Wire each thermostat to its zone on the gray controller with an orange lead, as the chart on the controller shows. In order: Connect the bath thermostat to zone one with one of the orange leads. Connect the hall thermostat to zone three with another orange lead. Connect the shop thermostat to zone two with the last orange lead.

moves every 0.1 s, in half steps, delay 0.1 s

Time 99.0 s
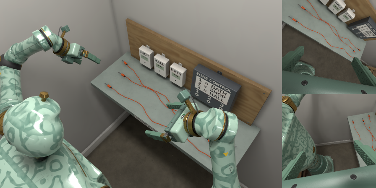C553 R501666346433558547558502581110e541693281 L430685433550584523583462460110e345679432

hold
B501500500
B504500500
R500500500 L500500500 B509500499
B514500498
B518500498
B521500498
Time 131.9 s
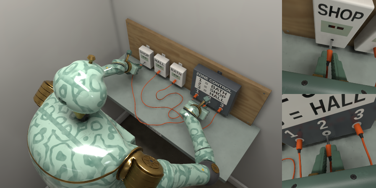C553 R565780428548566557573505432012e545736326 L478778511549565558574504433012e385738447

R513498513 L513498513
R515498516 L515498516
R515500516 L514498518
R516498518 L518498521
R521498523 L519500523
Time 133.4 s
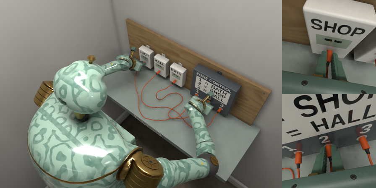C553 R571780434548567557574504432012e545733333 L484778516549565558574504433012e394737449

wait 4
R496498499
R496496499
hold
hold
R496496499502500500528 L498500500500500500528
hold
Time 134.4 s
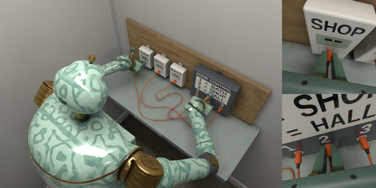C553 R571780434548566557574504432012e545733332 L484778516549565558574504433012e393737448

hold
hold
R496492493 L495488495
R485474484 L485472484
R472452469500500500504 L472452471502500499504
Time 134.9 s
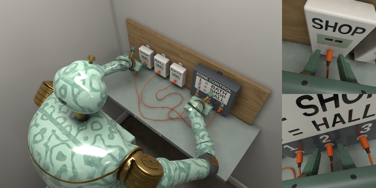C553 R570779434548566558574505433040e545733331 L483778516549565558574504433040e393737448

R459436456 L459434456
R450430443500500500524 L449426445500500500524
R443432437 L442428439
R448442441498500500509 L448440443500500500509
R459456454 L459454456e452482495
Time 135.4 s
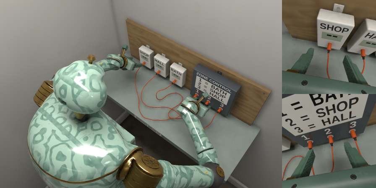C553 R559764422548566558574505433068e549733321 L472762504549564558574504433068e377733448

R476472472 L474472471
R489490487 L489488487
R497498497
hold
hold
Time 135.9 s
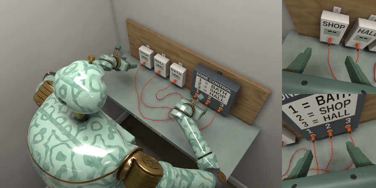C553 R553757416548566557574504433077e549733317 L466756498550564558574504433077e369730448

hold
hold
R500500500
hold
hold
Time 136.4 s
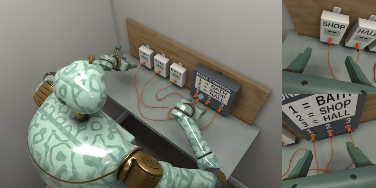C553 R553757416548566557574504433077e549733318 L466756498549564558574504433077e369730448

hold
hold
hold
hold
hold
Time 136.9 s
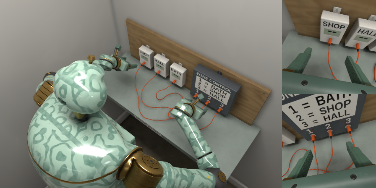C553 R553757416548566557574504433077e549733318 L466756498549564558574504433077e369730448

done
